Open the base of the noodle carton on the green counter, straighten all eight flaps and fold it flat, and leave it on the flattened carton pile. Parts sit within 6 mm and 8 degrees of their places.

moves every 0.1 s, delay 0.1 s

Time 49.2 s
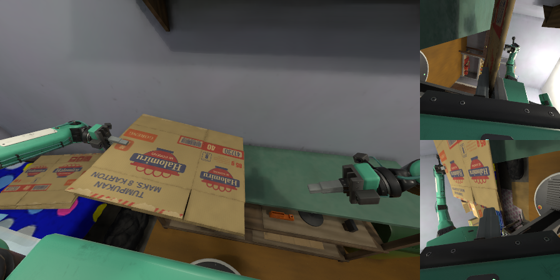C543 R571594303414550514549587491000e663560214 L414603354597518485518402497006e345562276

hold
B501502501
B506509506
B512519512
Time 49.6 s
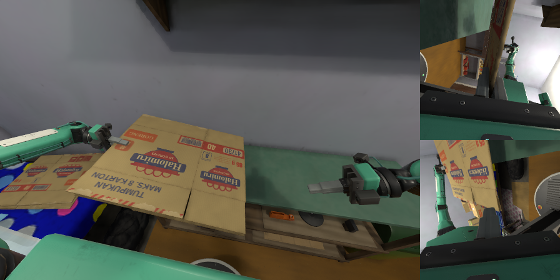C543 R571594303414550514549587491000e662560214 L414603354597517485517401497006e344562276

L497500502499500497500 B517529518
B522537523
B527544528
B530550532
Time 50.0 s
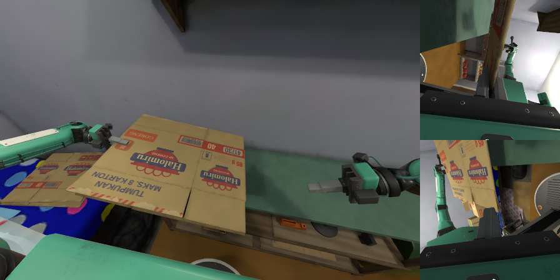C543 R570594303414550514549587491000e662560215 L414603354597516485516401498006e344563277

B531554535
B532556536
B533556536
B532555534
